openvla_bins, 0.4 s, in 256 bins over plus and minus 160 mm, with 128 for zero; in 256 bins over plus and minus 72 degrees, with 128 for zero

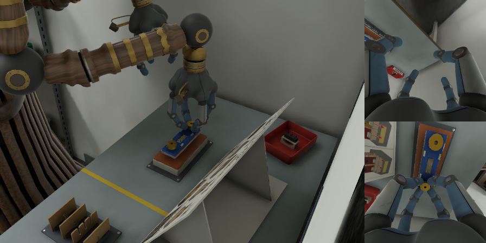R 26 4 996, -3 80 59, -41 -55 73, 23, tips 0 -21 178, 21 0 177, -1 21 178, -22 0 177. L -74 -211 1136, 27 83 49, -81 -9 58, 65, tips 0 42 179, 87 0 179, 0 -42 179, -87 0 179. Base. Camera 1485, 2 -80 -60

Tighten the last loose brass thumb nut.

128 128 128 126 189 173 10 128 128 128 128 128 128 128 128 128 128 128 128 128 128 128 128 128 128 85 128 128 128 128 128 128 128 128 128 128 128 128 128 128 128
